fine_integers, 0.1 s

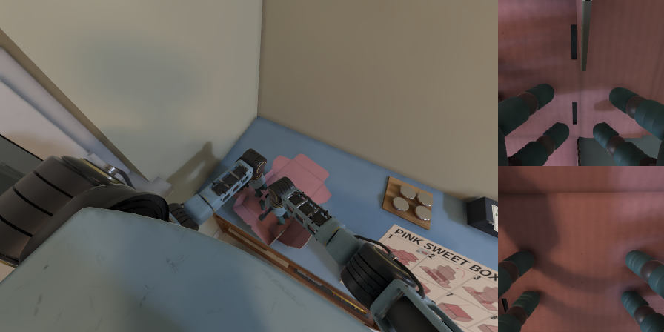R 374 71 15, 0 0 -100, 27 96 0, 70, tips 19 -44 129, 19 42 129, -19 42 129, -19 -44 129. L 425 190 37, 6 -1 -100, 27 96 0, 42, tips 17 30 129, 19 -29 131, -19 -18 131, -19 18 131. Base. Head 30 58. Camera 108 36 776, 46 26 -85, 50 -87 0
37446,7081,1490,4246,31118,-40,6993,1868,-4412,12921,1857,4201,12880,-1857,4211,12879,-1857,-4390,12918,42494,19011,3688,4166,30482,-83,4212,1652,2957,12942,1857,-2875,13053,-1857,-1772,13089,-1857,1817,13144,0,0,0,5248,10136

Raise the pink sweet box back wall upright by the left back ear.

37412,6786,548,4204,31133,-46,6723,1865,-4361,12926,1857,4071,12985,-1857,4446,12954,-1857,-4150,12895,46317,18065,4721,4193,31114,43,3945,1797,2857,13055,1857,-2797,13053,-1857,-1742,13054,-1857,1806,13149,-2,3,-2,5248,10136
